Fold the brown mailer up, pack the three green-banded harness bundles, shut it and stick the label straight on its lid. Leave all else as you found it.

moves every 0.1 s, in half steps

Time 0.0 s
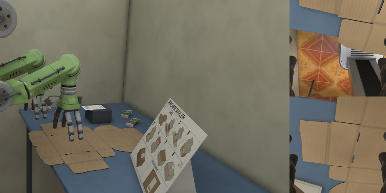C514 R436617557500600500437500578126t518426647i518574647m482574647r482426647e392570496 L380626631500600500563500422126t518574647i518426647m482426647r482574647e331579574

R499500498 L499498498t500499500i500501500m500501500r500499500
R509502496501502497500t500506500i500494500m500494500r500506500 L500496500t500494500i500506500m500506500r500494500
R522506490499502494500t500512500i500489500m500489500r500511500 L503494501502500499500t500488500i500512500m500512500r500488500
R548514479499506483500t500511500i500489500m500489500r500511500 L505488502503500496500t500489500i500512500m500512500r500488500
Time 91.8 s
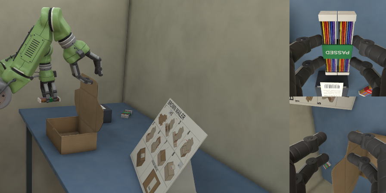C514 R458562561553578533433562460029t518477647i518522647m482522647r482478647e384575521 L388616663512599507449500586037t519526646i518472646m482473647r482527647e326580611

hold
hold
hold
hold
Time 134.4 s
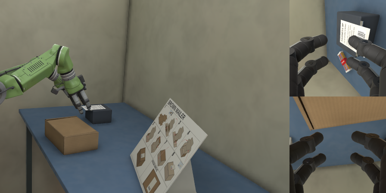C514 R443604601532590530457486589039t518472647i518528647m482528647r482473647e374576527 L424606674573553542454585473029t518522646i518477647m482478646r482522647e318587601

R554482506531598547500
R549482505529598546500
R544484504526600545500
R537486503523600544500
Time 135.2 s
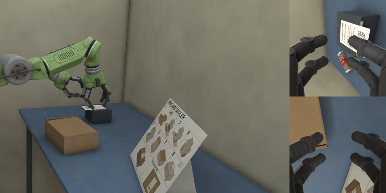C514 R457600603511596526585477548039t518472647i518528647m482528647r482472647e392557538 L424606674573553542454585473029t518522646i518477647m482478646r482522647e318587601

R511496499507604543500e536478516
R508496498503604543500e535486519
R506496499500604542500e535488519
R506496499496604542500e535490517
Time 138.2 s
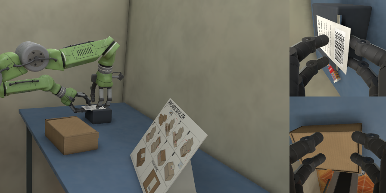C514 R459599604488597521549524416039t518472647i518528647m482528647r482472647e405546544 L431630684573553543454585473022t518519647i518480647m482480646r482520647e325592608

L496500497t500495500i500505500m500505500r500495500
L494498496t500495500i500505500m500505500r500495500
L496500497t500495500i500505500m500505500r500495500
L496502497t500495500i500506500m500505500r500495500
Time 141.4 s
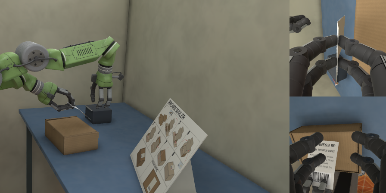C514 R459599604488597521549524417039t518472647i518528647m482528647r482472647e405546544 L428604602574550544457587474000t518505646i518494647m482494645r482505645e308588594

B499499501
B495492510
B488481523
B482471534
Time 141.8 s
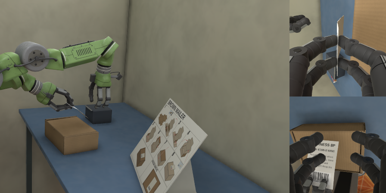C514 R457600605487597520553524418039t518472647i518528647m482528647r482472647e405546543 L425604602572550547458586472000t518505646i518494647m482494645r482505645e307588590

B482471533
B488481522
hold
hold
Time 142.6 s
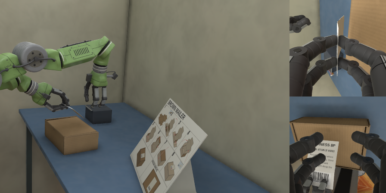C514 R453599604486597520557524421039t518472647i518528647m482528647r482472647e405546540 L422604600570550551460586470000t518505646i518494647m482494645r482505645e303588580

hold
hold
Li500518491r500490496
hold
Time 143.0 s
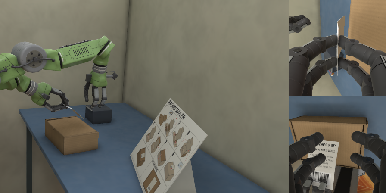C514 R453599603486597520557524421039t518472647i518528647m482528647r482472647e405546539 L422604599570550551460587470000t518505646i518494647m482494645r482506646e303588579

R496500502t500504500i500497500m500497500r500504500 L499502503
R494504501503500501500t500505499i500493499m500493499r500507499 L509516505
R492510502505500502500t500517494i500476492m500476492r500524492 L518534509500502500500
R490518507507500506500t500502500i500497500m500497500r500502500 L517546512
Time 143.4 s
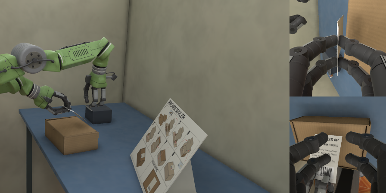C514 R452600604485597521557526422024t518479645i518519645m482519645r482481645e404547539 L424607600570550551459586470000t518505646i518494646m482494645r482506646e305589579

R488526512507500506500t500510497i500488496m500487496r500513496 L511546508500502500500
R484534518507500506500t500494503i500510504m500510504r500490504 L498542501497502504500
R479542521509500505500 L490534494494502507500
R473546522510500506500 L488530493490500516500
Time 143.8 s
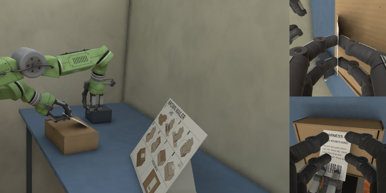C514 R449607608481595526556532423022t518480646i518519646m482518646r482482646e404551539 L425616601569553549457585469000t518505646i518494646m482494645r482506646e305590579

R468552522510500506500 L490526494484500523500
R467548518509500505500 L494524496479500530500
R467546514509502505500 L496522497478500533500
R470540512509502505500 L499516498478500533500
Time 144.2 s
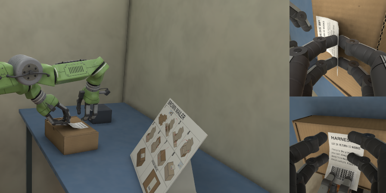C514 R442619612477592532553540425028t518478647i518522647m482522647r482478647e401557538 L423623600556573539440568458000t518505646i518494646m482494645r482506646e310588579

R477532511509500505500 L499512498482500526500
R484524508507500506500 L499504498487500515500
R487518506506500504500 L497500499
R493516503504500503500
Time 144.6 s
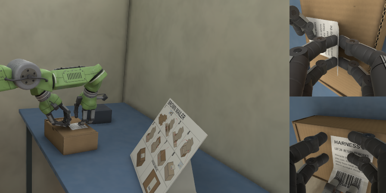C514 R439624614474589537552545428028t518478647i518522647m482522647r482478647e400561537 L423624599548581533434559453000t518505646i518494646m482494645r482506646e316585579

R496514500
R499512498
R499514498
R497514499
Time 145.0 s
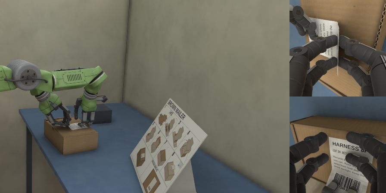C514 R439625614474589537552545427025t518478647i518520646m482519645r482478647e400561538 L423624599548581534434559453000t518505646i518494646m482494645r482506646e316585579

R496514500i500503501m500504501
Ri500505502m500505502
Rm500507502
Ri500506502m500508503
Ri500507503
R496514502i500508503m500509503 Lt500492496i500513493m500509496r500493497
R496518502i500508503m500510504 Lt500498499i500504498m500503499r500498499
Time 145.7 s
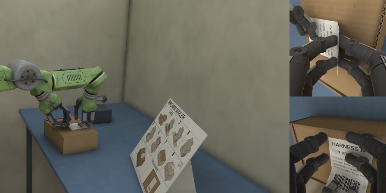C514 R439625614474589537552545427025t518478647i518519645m482519645r482478647e400562538 L423624599548581534434559453000t518505646i518494646m482494645r482506646e316585579

R496520500i500509503 L500498500t500501500i500499500m500499500r500501500
Ri500510503m500511504 L501496502t500501500i500499500m500499500r500501500
Rm500512504 L503496501t500502500i500498500m500498500r500502500
Ri500511503m500513504 L501496502t500502500i500497500m500497500r500502500
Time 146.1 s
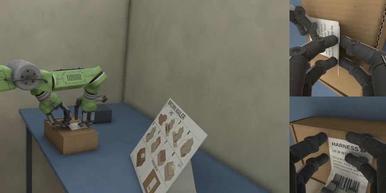C514 R439625614474589537552545427025t518478647i518519645m482519645r482478647e400562538 L423624599548581534434559453000t518508647i518492647m482492646r482508646e317585579

Ri500512503m500514504 Lt500507500i500493500m500493500r500507500
Rm500515504 L497498499t500510500i500491500m500491501r500510500
Ri500513504m500516504 L495498498t500510499i500493500m500493501r500511500
R496522500i500514504 L491498495t500507499r500508499
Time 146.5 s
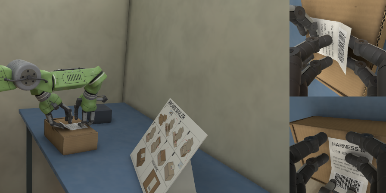C514 R439625614474589537552545427025t518478647i518519646m482519645r482478647e400562538 L423624599549581534435559453019t518519647i518484647m482484646r482518647e317585579

Rm500517504 L487496491t500504499r500505499
Ri500515504m500518505 L481496487
Ri500516504m500519505 L478494486t500500499i500503499m500503499r500499499
Ri500517504 L478496486t500493498i500511496m500511496r500489496
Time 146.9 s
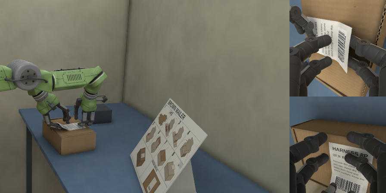C514 R439625614474589537552545427030t518478647i518524648m482518645r482477647e400561538 L420624598549580534435559453019t518520646i518484646m482485646r482519646e314585579

Rm500521505 L480494485t500485495i500521491m500520491r500479492
Ri500503500m500523505 L479494483t500481492i500526487m500525487r500472487
Ri500491498m500526505 L482492484t500490496i500513494m500513494r500484492
Ri500489498m500527505 L486498489501500502500t500496499i500506499m500507499r500490496
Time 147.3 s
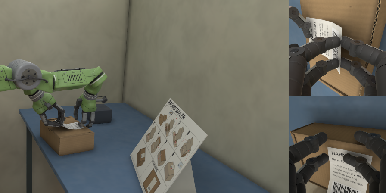C514 R439626614473589536552545427035t518478647i518529648m482516645r482477647e401561538 L418623596549580534435560453000t518509643i518496642m482496642r482508644e311585579

Ri500491498m500529505 L490500494t500499500i500502500m500503500r500495498
Rm500530505 Lt500501501i500500501m500500501r500498499
Rm500531505 Lt500502501i500498501m500499501r500500499
Rm500532505 L496500497
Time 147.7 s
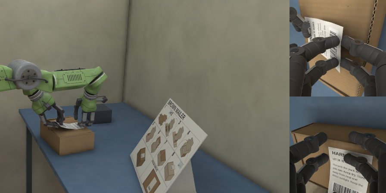C514 R439626614473589536552545427029t518478647i518523647m482517645r482477647e401561538 L417624595549580534435559453000t518511645i518494643m482494644r482509645e311585579

Rm500533505 L500500500t500500499i500501500r500500499
Rm500534505 L504500503i500501499m500500499r500501500
R498518496m500535504 L506500504t500501499i500500499m500499499
Rm500536504 L507500506t500502500i500498499r500502500
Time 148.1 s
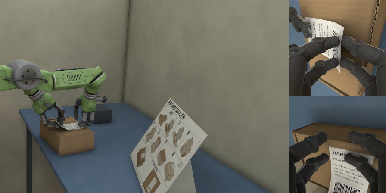C514 R439625614473589537552545427029t518478647i518523647m482518645r482477647e401561538 L418623596548581534434559453001t518511644i518495643m482494643r482510645e312585579

Rm500537504 L506498504t500503500i500497500m500497500r500503500
Rm500537504 L504498503t500508501i500490502m500490502r500509501
Rm500538503 L503500501t500516502i500483503m500484503r500517501
Rm500539503 Lt500517502i500484503m500484503r500518501
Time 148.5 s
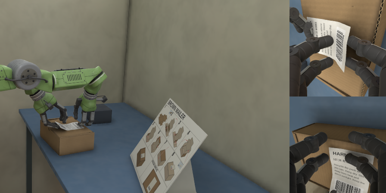C514 R439625615473589537552545427029t518478647i518523647m482519645r482477647e401561538 L418623596548581534434559453024t518523646i518483645m482483645r482521646e312585579

Lt500515501i500488502r500516500
Rm500539503 Lt500510501m500494501r500511500
Rm500540503 Lt500505501r500508500
Lt500501501m500498500
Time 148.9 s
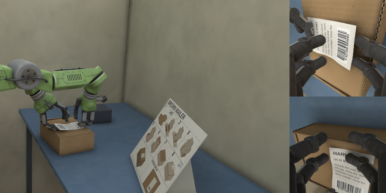C514 R439625615473589537551546427029t518478647i518523647m482519646r482477647e401561538 L418623596549581534435559453041t518532646i518475646m482475646r482533646e313585579

Rm500540502 Lt500500501r500498500
Rm500540502 Lt500499500r500494500
Rm500540502 Lt500498500r500498500
Rm500540502 Lt500495500r500495500
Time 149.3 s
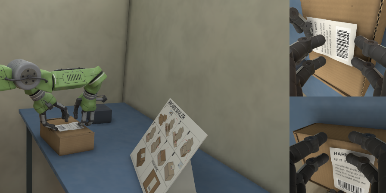C514 R439625615473589537551546427029t518478647i518523647m482520646r482477647e401561538 L418623596548581534434559453040t518530647i518474646m482474646r482530646e312585579

Rm500541502 L504502500t500487497i500517495m500518495r500483496
L506502499t500476492i500532487m500533487r500467488
Lt500501500i500496501m500497501r500499500
Lr500505502
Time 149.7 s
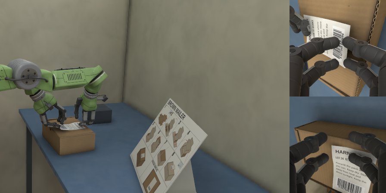C514 R439624615474589537552546428029t518478647i518523647m482524646r482477647e401561538 L418623596548581534434559453013t518518644i518489642m482489643r482519644e313585579

Rm500536502 Lr500511504
hold
R495520494m500535502 L496494502r500502500
R496508495 L485486505498502501500
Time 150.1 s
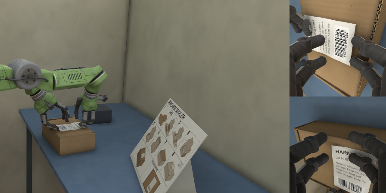C514 R439624615474589537552545427029t518478647i518523647m482525646r482477647e401561538 L418623596548581534434559453037t518527646i518474646m482474647r482527647e313585579

R496492497m500534503 L474478515499502503500m500499500r500499500
R498480496m500531502 L462476527497500504500
R497476493m500525501 L455476537497500504500t500505500i500494500m500494500r500505500
R490476485500502500500m500514500 L453480546498500505500t500511500i500489500m500489500r500511500
